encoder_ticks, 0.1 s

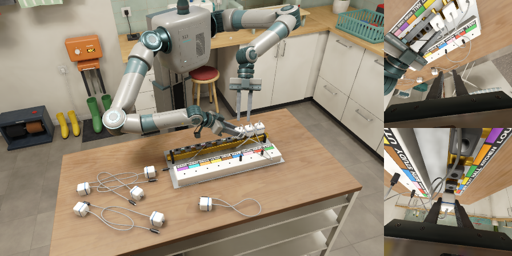R joints 44 54 -62 120 70 -38 -11, 563 -101 97, 34 75 -57, -91 41 0, 39. L joints 103 10 -103 100 -107 53 -129, 640 -163 249, 39 -43 -82, 75 66 1, 29. Torso joints 772. Base. Camera 1255 -900 949, -63 47 -62, 63 77 -5
2548,2658,1337,3416,2848,1616,1928,39,3223,2158,882,3188,832,2647,584,29,772,0,0,2048

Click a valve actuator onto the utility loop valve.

2550,2659,1338,3419,2850,1614,1930,53,3223,2159,881,3189,831,2646,585,29,773,0,0,2048
